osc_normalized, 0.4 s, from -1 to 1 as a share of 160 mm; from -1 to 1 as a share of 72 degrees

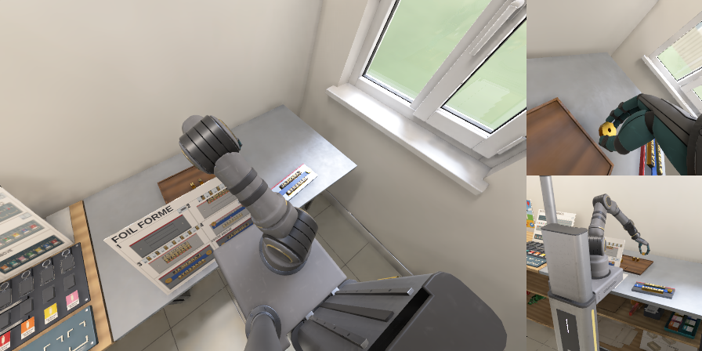R 516 -73 121, 1 0 -100, 9 -100 0, 20, tips 13 22 105, 20 54 106, 6 55 105. Base. Head -34 58. Camera -3 120 766, 44 -30 -84, -57 -82 0

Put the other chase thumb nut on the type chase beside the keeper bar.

[-0.402, -0.064, -0.025, 0.000, 0.001, -0.503, 0.86, 0.000, 0.000, 0.000, 0.000, 0.000, 0.000, 0.000, 0.000, 0.000, 0.000, 0.000, 0.000, 0.000, 0.000]
